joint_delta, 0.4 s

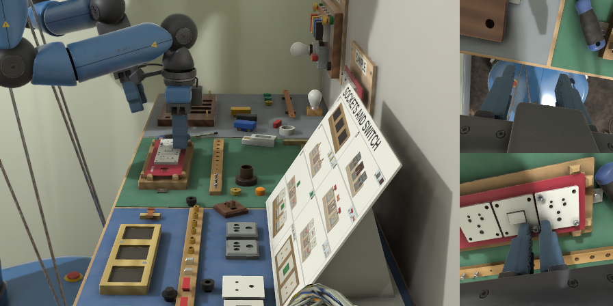R joints -20 -4 107 0 -103 20, 387 -104 43, 0 0 -100, 1 100 0, 14. L joints -45 -25 128 -11 -93 43, 279 75 75, 26 0 -97, 0 -100 0, 54. Torso joints 623. Base. Camera 483 -1483 510, 0 94 -34, 100 0 1

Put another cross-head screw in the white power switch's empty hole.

R534511523500465466500 L500501499500499500500 B500500500
